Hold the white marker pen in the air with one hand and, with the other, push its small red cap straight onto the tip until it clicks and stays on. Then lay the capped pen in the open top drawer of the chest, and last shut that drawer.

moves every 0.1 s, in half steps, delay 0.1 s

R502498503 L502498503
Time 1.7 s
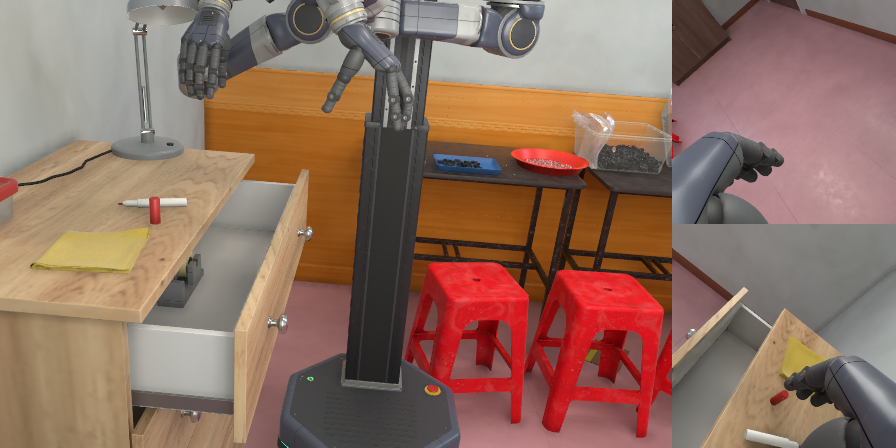C522 R451556548500600500491500400096t515488623i521606624m504606625r487607622l472604602e430561622 L517554495486599493406489531096t515512623i521394624m504394625r487393622l472396602e527520579

hold
Ri501500500r500489501l500498501
Ri502500500m501500500r500458494l502476507
Ri502500500m502500500r502437467l506446496
Rm502500500r503451448l507440468
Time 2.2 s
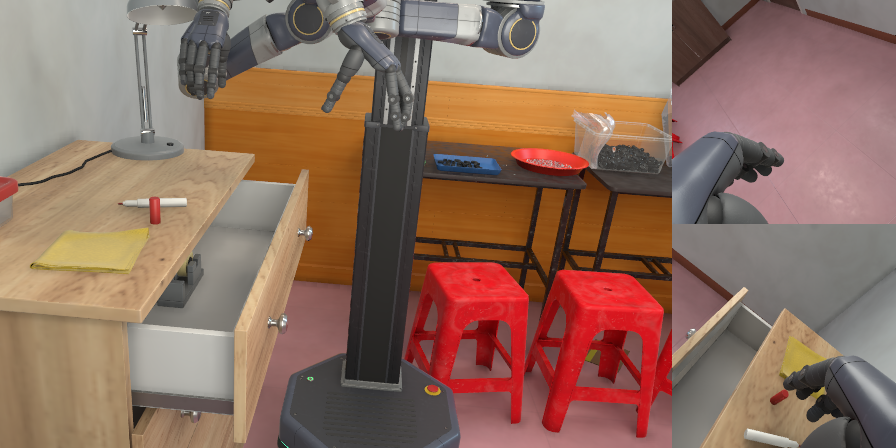C522 R451556548500600500491500400096t515488623i523605624m505606625r487575620l473588608e430561622 L517554495486599493406489531096t515512623i521394624m504394625r487393622l472396602e527520579

Rl505463455
Rl501490466
Rl500500486
Rr500500495l500501494
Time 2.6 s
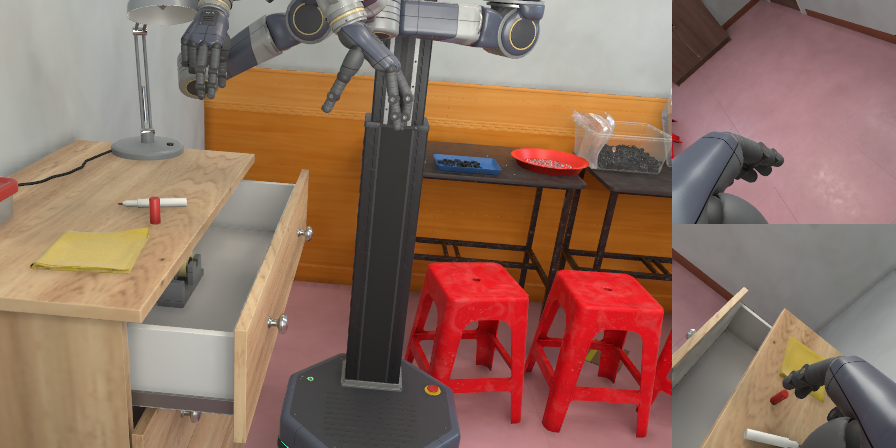C522 R451556548500600500491500400096t515488623i523606624m506606625r490540571l478538564e430561622 L517554495486599493406489531096t515512623i521394624m504394625r487393622l472396602e527520579

Lt507496501i500497499m500499500
Lt537473501i501491496m500491499r500496499
Lt557443487i503475486m500478495r499487495l497496497
Lt549419466i505470479m500462483r497472485l494491493
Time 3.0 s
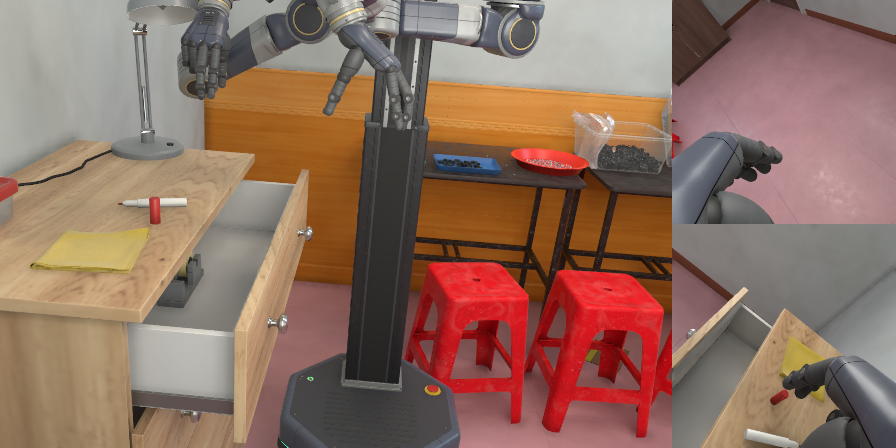C522 R451556548500600500491500400096t515488623i523606624m506606625r490540566l479539560e430561622 L517554495486599493406489531094t540497625i522389622m504388625r487390621l472395602e527520579

Lt509414453i504473478m500465480r496470480l490484486
Lt485440464m501479484l491484485
Li501495495m501492492r498491492l495493493
Li501499499m500498497l498497497
